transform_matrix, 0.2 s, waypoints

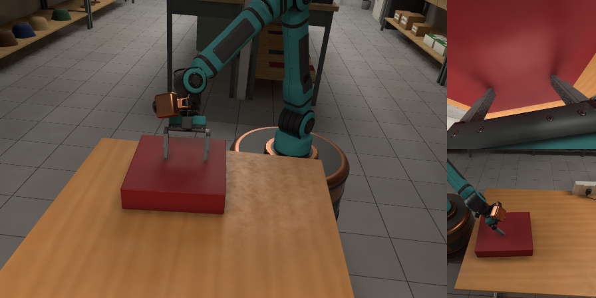R 708 -404 87, 52 5 -85, -9 100 0, 110. Camera 1724 -234 709, -87 -5 -50, -9 99 6
matrix: -0.849 -0.090 0.521 0.708 -0.077 0.996 0.046 -0.404 -0.523 0.000 -0.852 0.087; gripper: 0.110

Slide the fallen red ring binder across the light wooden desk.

matrix: -0.861 -0.099 0.499 0.605 -0.085 0.995 0.050 -0.378 -0.501 0.001 -0.865 0.077
